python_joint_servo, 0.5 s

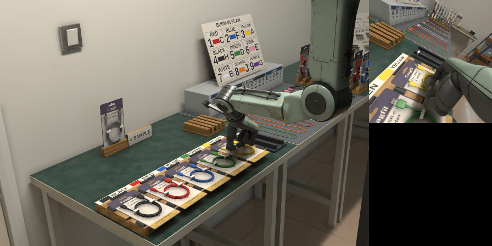R joints 18 -8 93 -34 -77 97, 399 -219 23, 16 2 -99, -27 -96 -6, 5, tips 22 37 129, 24 68 131, 8 54 76, -13 52 67. Torso joints 840. Base. Camera -150 1061 679, 48 -80 -37, -87 -50 -4
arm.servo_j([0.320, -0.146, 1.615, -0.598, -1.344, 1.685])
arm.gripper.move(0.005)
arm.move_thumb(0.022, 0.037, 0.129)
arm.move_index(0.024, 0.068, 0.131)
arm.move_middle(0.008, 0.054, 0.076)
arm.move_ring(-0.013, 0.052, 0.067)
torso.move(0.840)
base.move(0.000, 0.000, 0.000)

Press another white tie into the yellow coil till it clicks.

arm.servo_j([0.320, -0.142, 1.594, -0.600, -1.329, 1.695])
arm.gripper.move(0.000)
arm.move_thumb(0.023, 0.045, 0.125)
arm.move_index(0.026, 0.060, 0.127)
arm.move_middle(0.008, 0.053, 0.077)
base.move(0.000, 0.000, -0.001)
